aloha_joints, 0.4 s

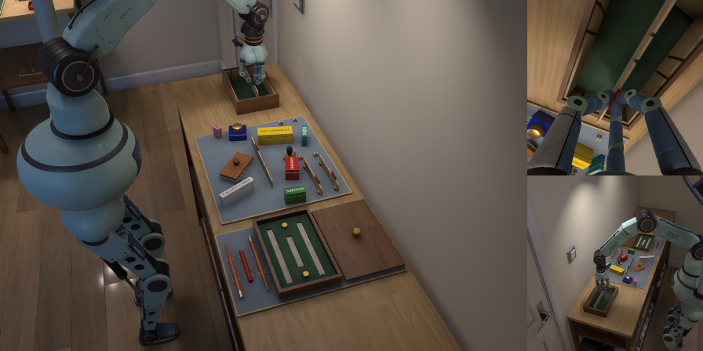R joints -23 50 82 1 45 24, 528 240 82, -3 3 -100, 100 -2 -4, 0, tips 0 -9 147, 7 5 147, -5 5 146. Torso joints 319. Base. Camera 182 -1165 952, 19 72 -67, 96 -28 -3
[-0.403, 0.875, 1.434, 0.017, 0.786, 0.416, 0.00, 0.000, -0.009, 0.147, 0.007, 0.005, 0.147, -0.005, 0.005, 0.146, 0.319, 0.000, 0.000, 0.000]

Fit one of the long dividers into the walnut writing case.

[-0.399, 0.881, 1.441, 0.022, 0.765, 0.407, 0.00, 0.000, 0.003, 0.141, -0.001, -0.002, 0.142, 0.007, -0.004, 0.137, 0.319, 0.000, 0.000, 0.000]
